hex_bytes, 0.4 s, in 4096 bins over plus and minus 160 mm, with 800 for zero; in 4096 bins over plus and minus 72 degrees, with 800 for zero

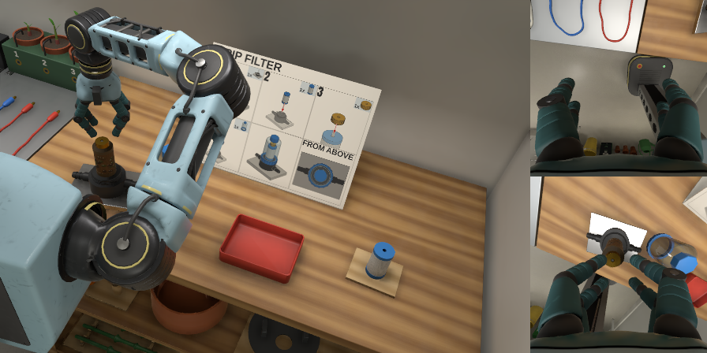R -265 697 836, 0 100 0, 99 0 17, 29, tips 19 -23 131, 19 23 131, -19 23 131, -19 -23 131. L -615 663 752, 0 100 0, 97 0 -23, 112, tips 19 66 131, 19 -66 131, -19 -66 131, -19 66 131. Base. Camera 896, 8 69 72, 99 -11 0

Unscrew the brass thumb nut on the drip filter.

7FA7D27F77F97F78BEBB7800800800800800800800800800800800800800800800800800800000800800800800800800800800800800800800800800800
